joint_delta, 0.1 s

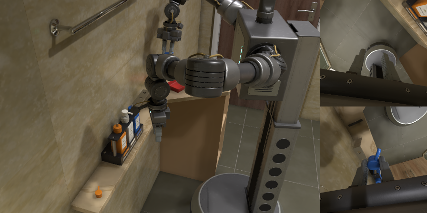R joints 117 33 -98 125 -71 18 116, 447 -157 1113, 8 19 -98, -93 36 0, 25. L joints 118 51 -122 120 -73 10 -10, 446 360 1013, 0 0 -100, 25 -97 0, 37. Torso joints 768. Base. Camera 355 1272 1743, 7 -83 -55, -100 -9 0

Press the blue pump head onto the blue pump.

R500500500501500500500487 L500500500500500500501500 B500500500
